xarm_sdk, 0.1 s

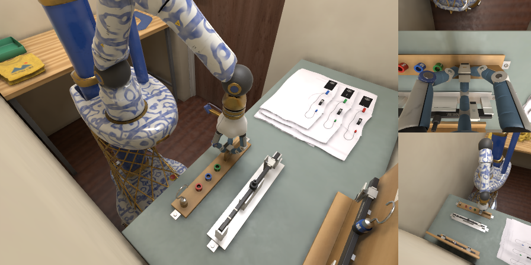R 453 148 58, 2 -1 -100, 40 92 0, 21, tips 0 -20 146, 17 10 146, -15 8 146. Base. Camera 710 -205 613, -50 44 -75, 68 74 -2
arm.set_servo_cartesian([453.0, 147.9, 58.2, 179.8, 1.3, 156.6])
arm.set_gripper_position(129)
arm.move_thumb(0.0, -19.6, 145.7)
arm.move_index(16.7, 9.8, 145.8)
arm.move_middle(-15.1, 8.4, 145.7)
base.move(0.0, 0.0, 0.0)

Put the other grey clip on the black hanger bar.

arm.set_servo_cartesian([452.9, 147.9, 58.2, 179.8, 1.3, 156.6])
arm.set_gripper_position(26)
arm.move_thumb(0.0, -1.1, 137.0)
arm.move_index(-6.0, -3.8, 132.1)
arm.move_middle(6.8, -4.1, 132.2)
base.move(-0.1, 0.0, 0.0)
